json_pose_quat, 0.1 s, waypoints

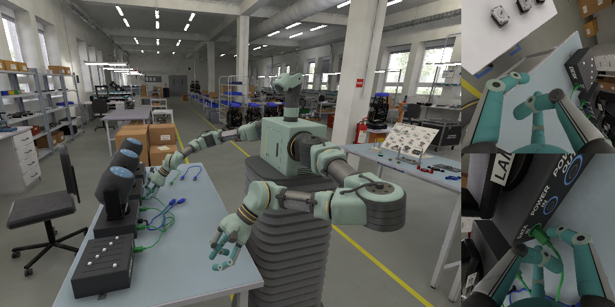R 691 -339 902, 64 0 -76, -76 -1 -64, 36, tips 0 29 102, 21 13 147, -22 13 146. L 465 378 1018, 64 1 -77, 77 0 64, 35, tips 0 -28 102, 21 -12 147, -21 -13 147. Base. Camera 574 932 1505, -27 -92 -29, -96 28 1
{"right": {"position": [0.691, -0.339, 0.902], "rotation": [0.242, -0.666, 0.662, -0.243], "gripper": 0.036, "thumb": [0.000, 0.029, 0.102], "index": [0.021, 0.013, 0.147], "middle": [-0.022, 0.013, 0.146]}, "left": {"position": [0.465, 0.378, 1.018], "rotation": [0.240, 0.664, 0.665, 0.243], "gripper": 0.035, "thumb": [0.000, -0.028, 0.102], "index": [0.021, -0.012, 0.147], "middle": [-0.021, -0.013, 0.147]}, "base": [0.000, 0.000, 0.000]}

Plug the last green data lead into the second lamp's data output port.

{"right": {"position": [0.652, -0.337, 0.938], "rotation": [0.243, -0.666, 0.662, -0.243], "thumb": [0.000, 0.028, 0.101], "index": [0.022, 0.013, 0.147], "middle": [-0.021, 0.013, 0.146]}, "left": {"position": [0.465, 0.377, 1.018], "rotation": [0.238, 0.661, 0.668, 0.243], "gripper": 0.036, "thumb": [0.000, -0.028, 0.101], "index": [0.021, -0.011, 0.148], "middle": [-0.021, -0.012, 0.147]}}
